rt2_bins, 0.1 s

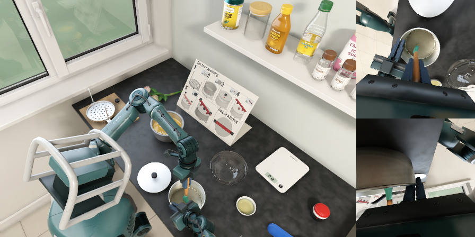R 310 0 60, -24 76 -60, -95 -30 1, 5. L 380 25 163, -5 -16 -99, 91 41 -12, 13. Base. Camera 155 -399 1091, 27 61 -75, 92 -39 1

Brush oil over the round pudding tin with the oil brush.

0 128 128 128 128 128 128 254 128 121 127 139 139 127 255 128 128 128
